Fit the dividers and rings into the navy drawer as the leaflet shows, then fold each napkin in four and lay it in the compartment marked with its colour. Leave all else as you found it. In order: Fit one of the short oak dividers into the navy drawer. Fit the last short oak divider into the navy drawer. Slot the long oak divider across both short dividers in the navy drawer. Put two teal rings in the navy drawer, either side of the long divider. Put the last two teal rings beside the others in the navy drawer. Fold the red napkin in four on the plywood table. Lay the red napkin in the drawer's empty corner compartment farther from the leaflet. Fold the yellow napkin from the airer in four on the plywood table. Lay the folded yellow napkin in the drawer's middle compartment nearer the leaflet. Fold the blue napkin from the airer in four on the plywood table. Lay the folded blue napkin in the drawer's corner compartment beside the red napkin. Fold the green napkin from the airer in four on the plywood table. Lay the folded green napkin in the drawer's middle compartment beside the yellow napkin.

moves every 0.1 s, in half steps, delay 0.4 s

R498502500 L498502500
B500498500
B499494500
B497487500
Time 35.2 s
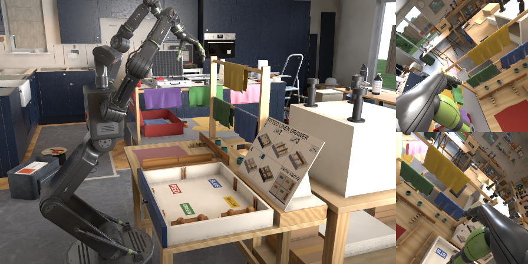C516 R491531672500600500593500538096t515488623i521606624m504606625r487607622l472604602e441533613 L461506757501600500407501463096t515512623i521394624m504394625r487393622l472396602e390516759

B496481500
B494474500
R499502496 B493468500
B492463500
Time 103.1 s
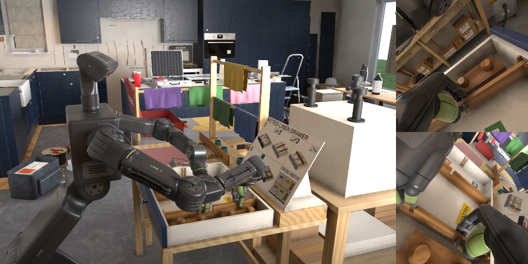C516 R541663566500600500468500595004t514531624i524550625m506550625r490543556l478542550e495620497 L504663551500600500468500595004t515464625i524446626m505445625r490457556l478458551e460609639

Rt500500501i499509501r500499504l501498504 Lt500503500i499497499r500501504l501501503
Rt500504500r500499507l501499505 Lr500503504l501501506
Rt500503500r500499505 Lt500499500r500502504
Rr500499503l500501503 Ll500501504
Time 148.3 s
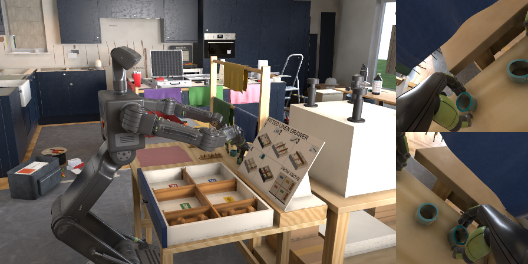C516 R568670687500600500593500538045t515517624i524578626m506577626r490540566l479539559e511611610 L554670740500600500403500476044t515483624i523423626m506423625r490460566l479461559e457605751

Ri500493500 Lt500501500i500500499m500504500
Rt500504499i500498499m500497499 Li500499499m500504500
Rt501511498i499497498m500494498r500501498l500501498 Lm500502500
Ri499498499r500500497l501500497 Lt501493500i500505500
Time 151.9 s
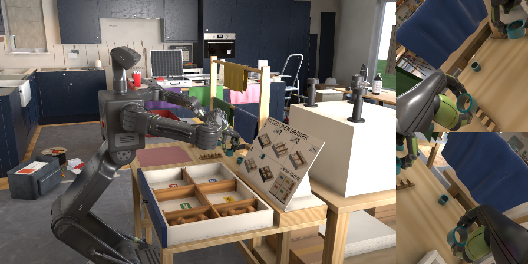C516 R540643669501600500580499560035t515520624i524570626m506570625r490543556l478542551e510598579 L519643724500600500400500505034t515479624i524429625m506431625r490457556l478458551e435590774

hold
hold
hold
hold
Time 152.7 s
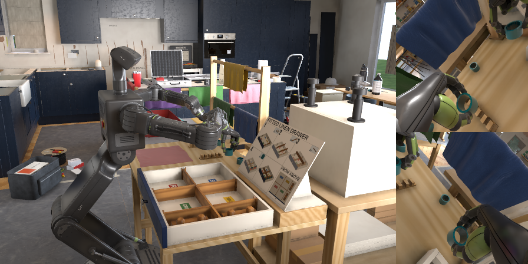C516 R540642669500600500580500560035t515520624i524570626m506570625r490543556l478542551e510598578 L518643724500600500400500505034t515479624i524429625m506431625r490457556l478458551e434590774

hold
hold
hold
hold
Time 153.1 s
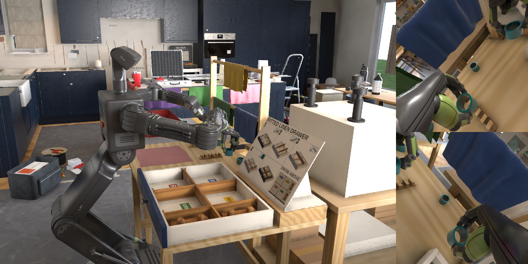C516 R540642669500600500580500560035t515520624i524570626m506570625r490543556l478542551e510598578 L518642724500600500400500505034t515479624i524429625m506431625r490457556l478458551e434590775

hold
B499495498
B494483493
B489469486
B485458481
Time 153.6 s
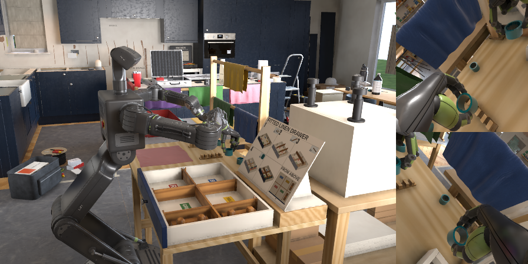C516 R540642669500600500580500560035t515520624i524570626m506570625r490543556l478542551e510598578 L518642724500600500400500505034t515479624i524429625m506431625r490457556l478458551e434590775

B483453479
B484457481
B489468485
B496484492
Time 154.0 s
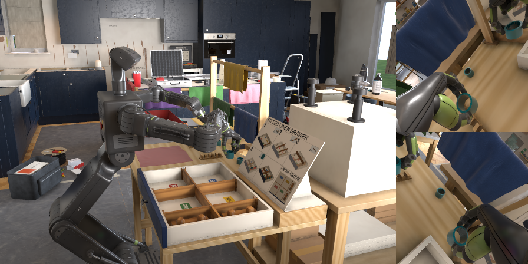C516 R541642648500600500583500556035t515520624i524570626m506570625r490543556l478542551e508598563 L521642704500600500400500509034t515479624i524429625m506431625r490457556l478458551e439590761

Lt503486498i498509498m500504499
R497500510498498498500 B501500500
hold
B499497499
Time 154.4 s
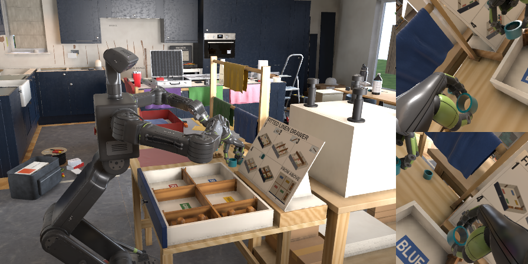C516 R542643630499600501585500553035t515520624i524570626m506570625r490543556l478542551e504598543 L524642686500600500401499513034t515479624i524429625m506431625r490457556l478458551e445590744

B499496498
B499495497
B498495497
B497494497
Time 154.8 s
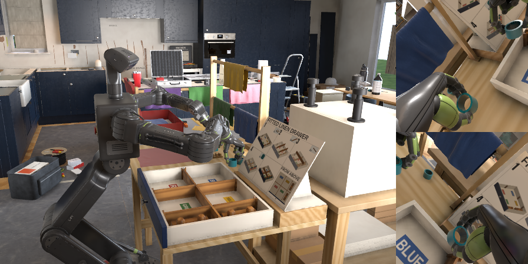C516 R542642630500600500584500554035t515520624i524570626m506570625r490543556l478542551e504598543 L524643687500600500401500513035t516480625i523429625m506431625r490457556l478458551e445590744

B497493497
Lt501486497 B498492497
B497492497
B497491496
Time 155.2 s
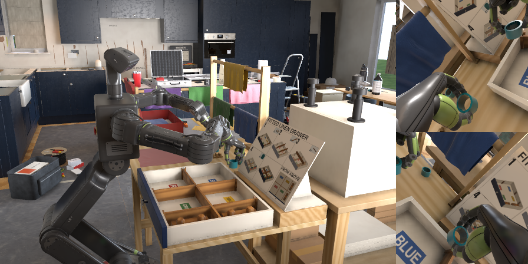C516 R542643627500600500585500553035t515520624i524570626m506570625r490543556l478542551e503598539 L525643684500600500401500514035t516480625i523429625m506431625r490457556l478458551e446590742

B497491496
B497490496
B496490495
B496489495
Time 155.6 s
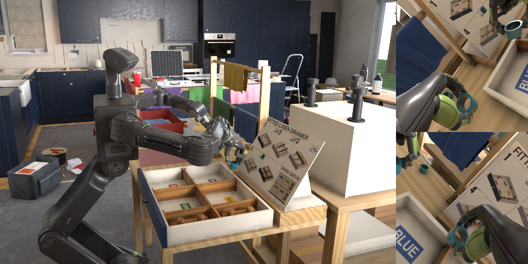C516 R542642623500600500585500552035t515520624i524570626m506570625r490543556l478542551e502598535 L525643679500600500401500515034t515479624i523429625m506431625r490457556l478458551e447590738

L501502496 B496489496
B496489497
B497490496
Lt500486497i500509498 B497491495
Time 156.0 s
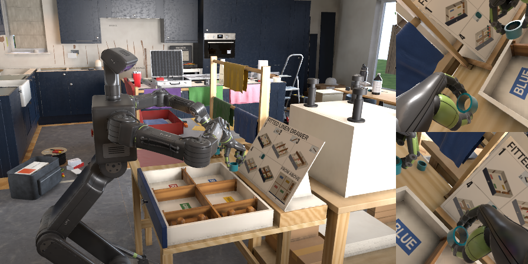C516 R542642616500600500586500551035t515520624i524570626m506570625r490543556l478542551e501598529 L526643673500600500401500516034t515479624i523429625m506431625r490457556l478458551e449590732

B496491495
B496491495
B497491496
B497491496
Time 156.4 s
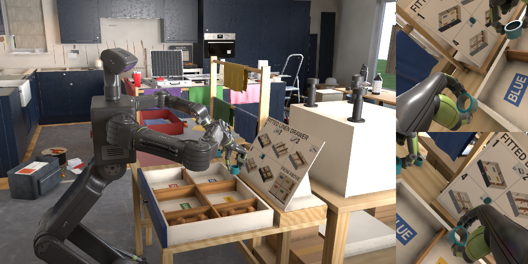C516 R542643609500600500587500550035t515520624i524570626m506570625r490543556l478542551e500598523 L526643667500600500402500517034t515479624i523429625m506431625r490457556l478458551e450590727

B497491496
B497491496
B497492497
Lt503486497 B498493497
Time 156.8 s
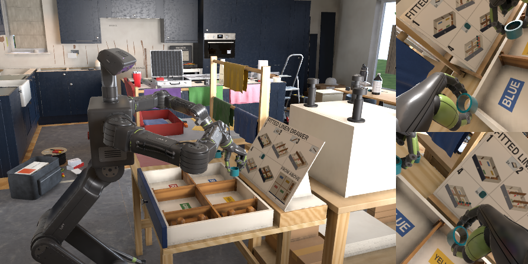C516 R541643603500600500587500549035t515520624i524570626m506570625r490543556l478542551e498598518 L527643660500600500402500519034t514479624i524429625m506431625r490457556l478458551e451590723

B498493497
B498494497
B498495498
B499496498
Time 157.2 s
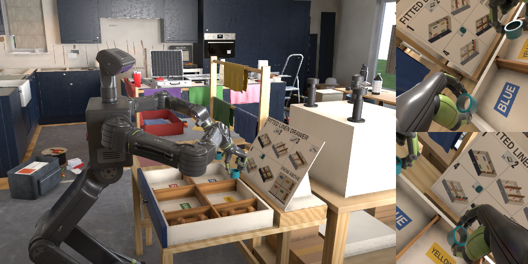C516 R541642599500600500588500548035t515520624i524570626m506570625r490543556l478542551e497598513 L527643656500600500402500520034t514479624i524429625m506431625r490457556l478458551e452590718

B499497499
B499498499
hold
hold
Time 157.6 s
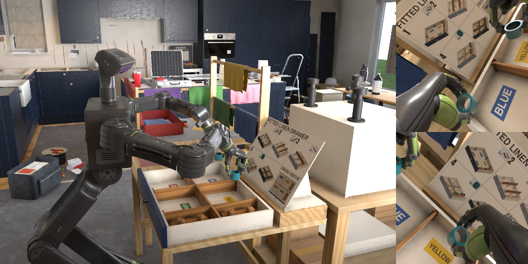C516 R541642595500600500588500548035t515520624i524570626m506570625r490543556l478542551e496598510 L527643653500600500402500520034t515479624i524429625m506431625r490457556l478458551e452590716

hold
hold
hold
hold
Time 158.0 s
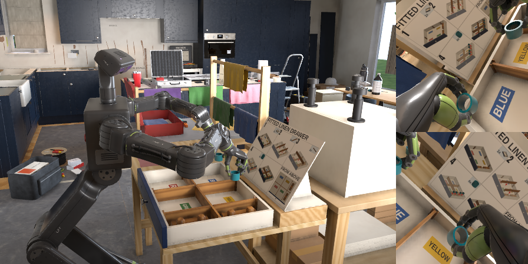C516 R541643594500600500588500547035t515520624i524570626m506570625r490543556l478542551e496598509 L527643652500600500402500521034t515479624i524429625m506431625r490457556l478458551e452590715

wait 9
Lt503486497i498510497m500504499
hold
hold
B498499500
B490496499
B475491498
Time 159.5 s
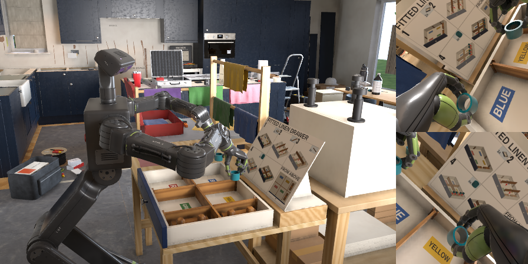C516 R540643594500600500588500547035t515520624i524570626m506570625r490543556l478542551e496598509 L527643652500600500402500521034t515480624i524429625m506431625r490457556l478458551e452590715

B462487496
B455485496
B458485496
B469489497
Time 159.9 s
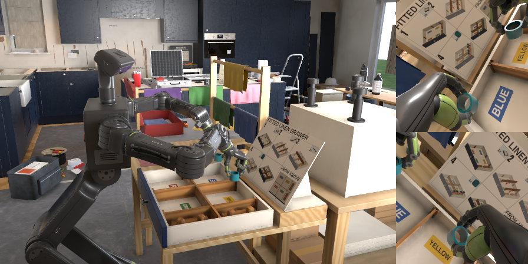C516 R537643592500600500588501547035t515520624i524570626m506570625r490543556l478542551e491598506 L524643650499600499402499521034t516480624i524429625m506431625r490457556l478458551e448590712

B486494498
B500491496
Lt501486497i499510498 B508479489
B510465481
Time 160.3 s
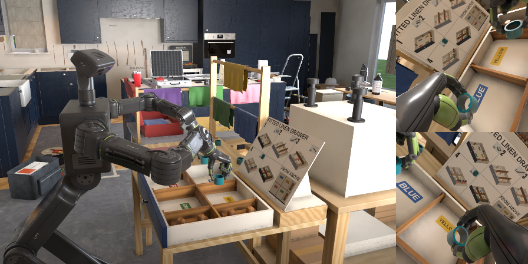C516 R519642579501600500589499546035t515520624i524570626m506570625r490543556l478542551e475598496 L507642637500600500402500522034t516480624i524429625m506431625r490457556l478458551e435590702

B511456476
B511456476
B509465481
B505480489
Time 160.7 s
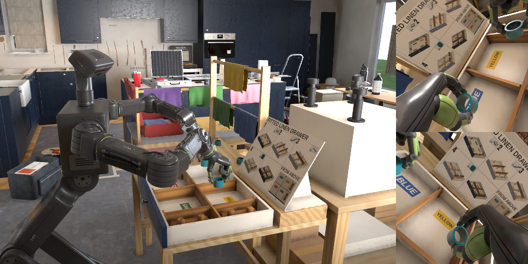C516 R524643570500600499590500543035t515520624i524570626m506570625r490543556l478542551e476598485 L514643628500600499403500525034t515480624i524429625m506431625r490457556l478458551e441590693

hold
hold
hold
hold
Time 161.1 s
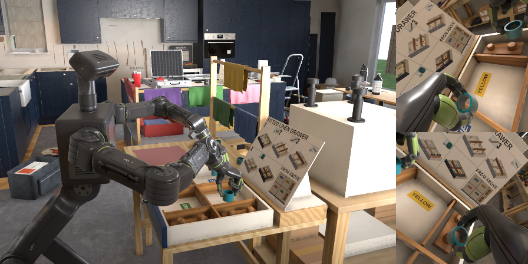C516 R530643545500600501592500538035t515520624i524570626m506570625r490543556l478542551e476598466 L523643604499600500405499531034t515479624i524429625m506431625r490457556l478458551e454590675

hold
hold
hold
hold
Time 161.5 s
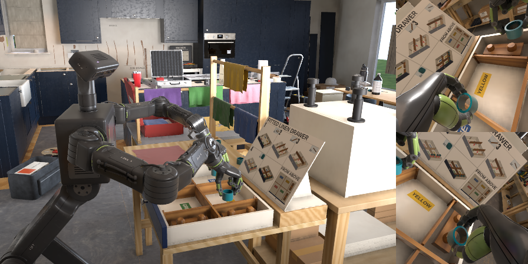C516 R529642547500600500592500538035t515520624i524570626m506570625r490543556l478542551e476598467 L522643606500600500405500530034t515479624i524429625m506431625r490457556l478458551e454590676

hold
hold
R502502502500496500500 L494502489500502500500
R507502503500492500500 L493502477500506500500
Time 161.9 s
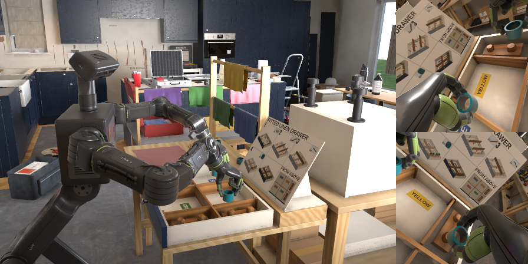C516 R530643547500600500592500538035t515520624i524570626m506570625r490543556l478542551e476598467 L522643605500600500405500530034t515479624i524429625m506431625r490457556l478458551e454590676

R510502503500486500500 L489502463500510500500
R513500504500484500500 L488502455500512500500
R517500506500480498500 L484502444500514500500
R519502507500476498500 L483502436500516500500
R521504505500474500500 L480502430500520498500
R521504507502472500500 L479502426500520498500e527496464
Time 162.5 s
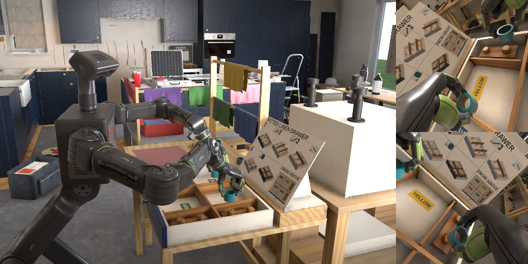C516 R532643548500600500589500546035t515520624i524570626m506570625r490543556l478542551e477598467 L520643598499600500407499537034t515479624i524429625m506431625r490457556l478458551e457590673

R523502509502472500500 L479502424500520500500
R523502509500472500500 L479502424500520500500
R523502507500472500500 L479504424498520500500
R521502509500472498500 L479504426498520500500
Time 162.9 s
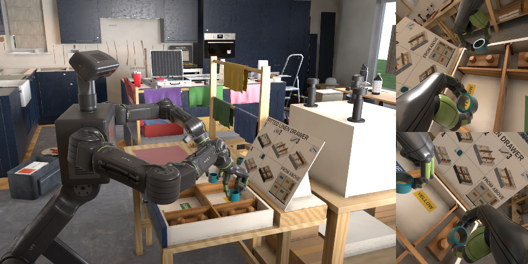C516 R537643549500600500578500562035t515520624i524570626m506570625r490543556l478542551e478599469 L517643584500600500413500549034t515479624i524429625m506431625r490457556l478458551e463591665

R523504507500472498500 L479502426500520500500
R523504509500472500500 L479502424500520498500e524494444
R523504507500472500500 L479502424500520498500
R521502509500472500500 L479502426500520500500
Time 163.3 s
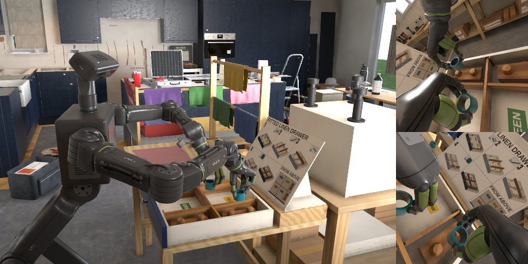C516 R542644551500600500565500576035t515520624i524570626m506570625r490543556l478542551e480599473 L513644569499600500420500560034t515479624i524429625m506431625r490457556l478458551e469591655

R523502509500472498500 L479504426498520500500
R521504507500474498500 L480506428498518498500
R515514506500480500500 L484514446500514498500t500486497
R509524505500486500500 L489524465500510500500
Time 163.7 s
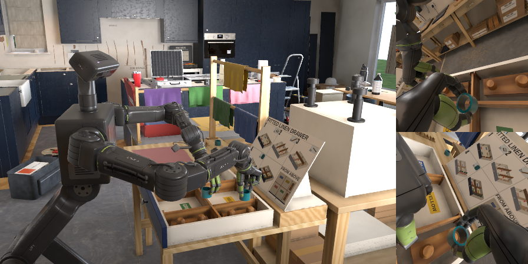C516 R547644552500600500548500588035t515520624i524570626m506570625r490543556l478542551e483601480 L509644553500600500430500571034t515479624i524429625m506431625r490457556l478458551e473591643

R505530503 L494530485
R500530502e501508506 L495530497
R498522500e502500502 L498522500
R498514500e502500502 L498516500t503486498
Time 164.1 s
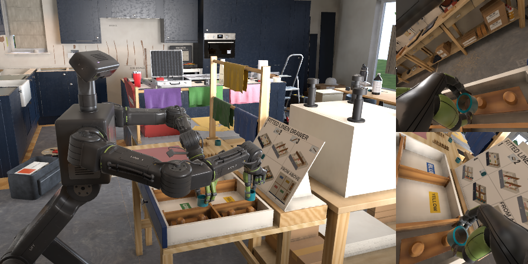C516 R551646554500600500533500595035t515520624i524570626m506570625r490543556l478542551e486602487 L506646539500600500439500579034t514479624i524429625m506431625r490457556l478458551e476594633

Re502500502
hold
R498500500
hold
